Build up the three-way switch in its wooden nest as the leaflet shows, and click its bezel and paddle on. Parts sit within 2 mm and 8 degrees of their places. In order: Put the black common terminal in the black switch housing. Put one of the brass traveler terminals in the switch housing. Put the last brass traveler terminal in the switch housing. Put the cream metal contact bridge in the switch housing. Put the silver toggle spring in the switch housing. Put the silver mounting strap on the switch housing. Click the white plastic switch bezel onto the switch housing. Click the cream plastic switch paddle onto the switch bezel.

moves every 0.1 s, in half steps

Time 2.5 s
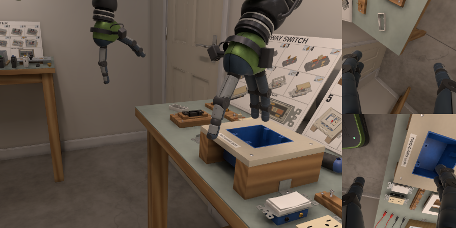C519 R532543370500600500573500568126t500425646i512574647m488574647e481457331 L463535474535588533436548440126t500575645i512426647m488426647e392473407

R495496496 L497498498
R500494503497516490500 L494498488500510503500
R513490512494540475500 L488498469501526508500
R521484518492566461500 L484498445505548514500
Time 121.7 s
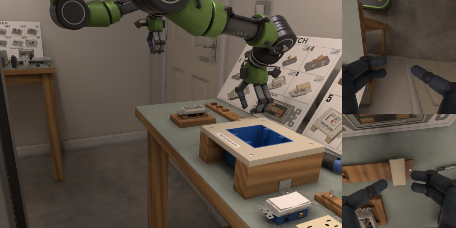C519 R561564452500600500538500407037t500472630i512527630m488527630e494484397 L483534547500600500461500592039t500528630i512473631m488472631e420497484

R498532499
R498532499
R498526499
R498520499
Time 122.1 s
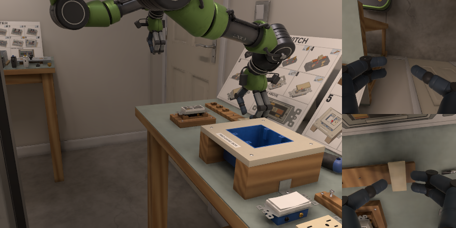C519 R561569452500600500538500407037t500472630i512527630m488527630e496483398 L483534547500600500461500592039t500528630i512473631m488472631e420497484

R499514498
R497510497
L499500498
hold
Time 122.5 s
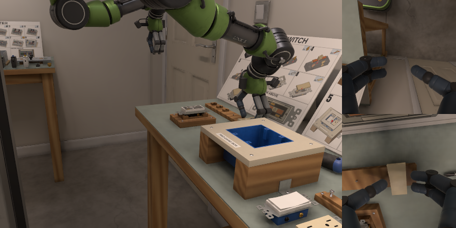C519 R561572452500600500538500407037t500472630i512527630m488527630e497482399 L483534547500600500461500592039t500528630i512473631m488472631e420497484

hold
R498498499
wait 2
Rt500509500i500492500m500492500
Rt500512500i500488500m500488500
Rt500512500i500488500m500488500
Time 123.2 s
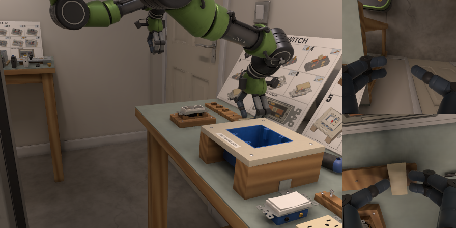C519 R561572452500600500538500407024t500479630i512521630m488521631e497482399 L483534547500600500461500592039t500528630i512473631m488472631e420497484

Rt500501499i500498500m500498500
Rt500501498i500500499m500500499
Rt500502497i500500498m500500498
Rt500504499i500498499m500498499
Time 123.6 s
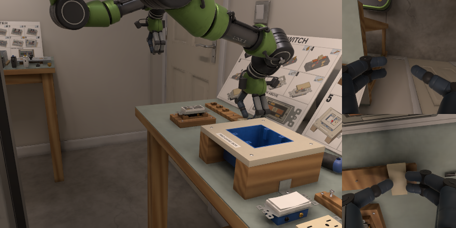C519 R561572452500600500538500407019t500482628i512518630m488518630e497482399 L483534547500600500461500592039t500528630i512473631m488472631e420497484

Rt500504499i500497499m500497499
Ri500496499m500496499
Rt500505498
Rt500506497i500495498m500495498
hold
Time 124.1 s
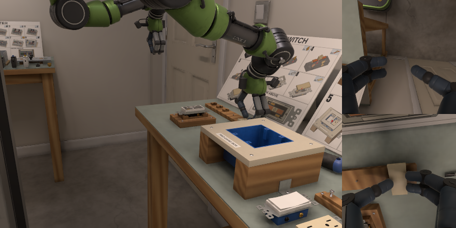C519 R561571452500600500538500407019t500482629i512518630m488518630e497482399 L483534547500600500461500592039t500528630i512473631m488472631e420497484

hold
R499490498
R496478499
R492456500499500502500
R478440504
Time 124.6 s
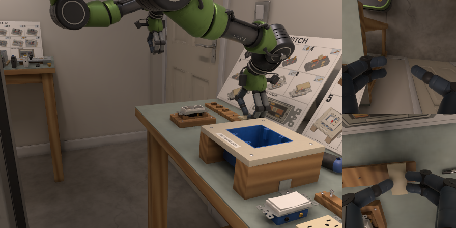C519 R560568452500600500538500407019t500482629i512518630m488518630e495483398 L484534547500600500461500592039t500528630i512473631m488472631e420497484

R449436513501500504500
R413442521501498504500
R376456528499498504500
R350472531497498503500
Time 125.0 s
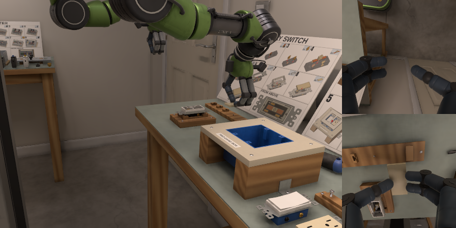C519 R547559456498600500539501408019t500482629i512518630m488518630e485489395 L483534547500600500461500592039t500528630i512473631m488472631e420497484

R340488530
R345498527500500500500
R369510524501502496500
R398518517
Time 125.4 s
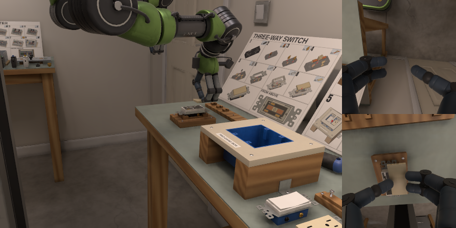C519 R525559461499600499538500408019t500482629i512518630m488518630e468495389 L483534547500600500461500592039t500528630i512473631m488472631e420497484

R435526511503502497500
R465526505
R485520500
hold
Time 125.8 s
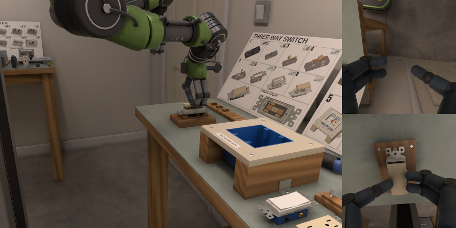C519 R519563462500600500538500407019t500482629i512518630m488518630e463496387 L483534547500600500461500592039t500528630i512473631m488472631e420497484

hold
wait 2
R498500499t500507496
R499502502
R499502502
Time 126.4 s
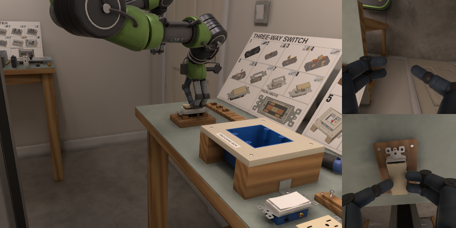C519 R519564462500600500538500407019t500482629i512518630m488518630e463496387 L483534547500600500461500592039t500528630i512473631m488472631e420497484

R499504502
R498504499
R499504498
R499504498
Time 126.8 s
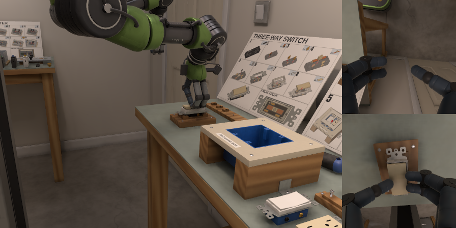C519 R519565462500600500538500407019t500482629i512518630m488518630e463496387 L483534547500600500461500592039t500528630i512473631m488472631e420497484

R499506498
hold
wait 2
Rt500505498i500496499m500496499
Rt500502499i500499499m500499499
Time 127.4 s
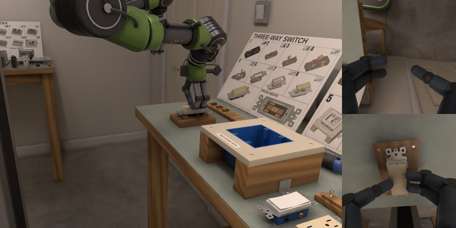C519 R519565462500600500538500407019t500482629i512518630m488519630e464496387 L483534547500600500461500592039t500528630i512473631m488472631e420497484

Rt500499500i500501500m500501500
Rt500498500i500502500m500502500
hold
Rt500498500
hold
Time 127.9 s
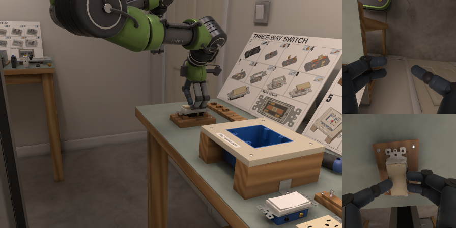C519 R519565462500600500538500407022t500481628i512520630m488520630e464496387 L483534547500600500461500592039t500528630i512473631m488472631e420497484

hold
Rt500498501
hold
hold
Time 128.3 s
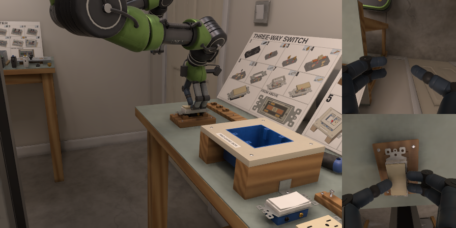C519 R519565462500600500538500407023t500480629i512520630m488520630e464496387 L483534547500600500461500592039t500528630i512473631m488472631e420497484

R498494499500502500500
R498490499
R496488505
R493488510
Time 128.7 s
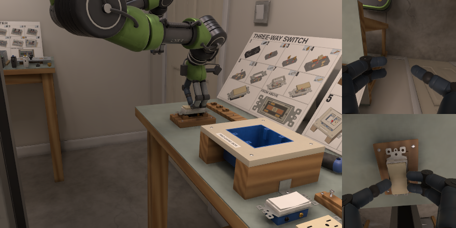C519 R519564462500600500537500407024t500479629i512520630m488520630e463496387 L483534547500600500461500592039t500528630i512473631m488472631e420497484

R491492518
R490498520
R491504516
R495510509
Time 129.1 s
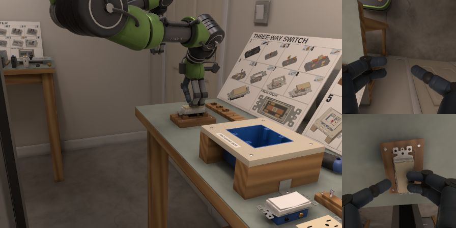C519 R518564465500600500537500407024t500479629i512520630m488520630e464496388 L483534547500600500461500592039t500528630i512473631m488472631e420497484

R497512503
R498516499
R497518497
R497522497
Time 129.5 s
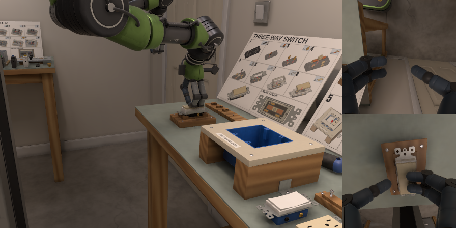C519 R518565466500600500537500407023t500479629i512520629m488520629e464496389 L483534546500600500461500592039t500528630i512473631m488472631e420497484

Ri500501502m500501502
Ri500501503m500502503
Ri500502504m500502504
hold
Ri500502505m500503505
